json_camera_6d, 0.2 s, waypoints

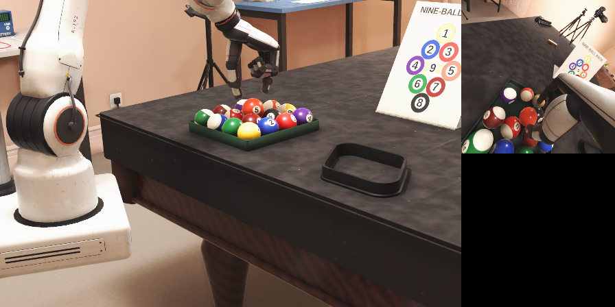R 55 -168 1810, 4 95 32, 83 -21 52, 39, tips 22 24 177, 21 108 178, 9 62 106, -14 57 94, -30 55 85. Camera 534, -5 -95 -32
{"arm": {"position": [0.055, -0.168, 1.810], "rotation": [-0.558, -0.243, 0.793, 0.829, -0.207, 0.520], "gripper": 0.039, "thumb": [0.022, 0.024, 0.177], "index": [0.021, 0.108, 0.178], "middle": [0.009, 0.062, 0.106], "ring": [-0.014, 0.057, 0.094], "little": [-0.030, 0.055, 0.085]}}

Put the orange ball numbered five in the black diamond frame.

{"arm": {"position": [0.056, -0.152, 1.817], "rotation": [-0.558, -0.243, 0.793, 0.829, -0.206, 0.520], "gripper": 0.039, "thumb": [0.022, 0.024, 0.177], "index": [0.021, 0.108, 0.178], "middle": [0.009, 0.062, 0.106], "ring": [-0.014, 0.057, 0.094], "little": [-0.030, 0.055, 0.084]}}
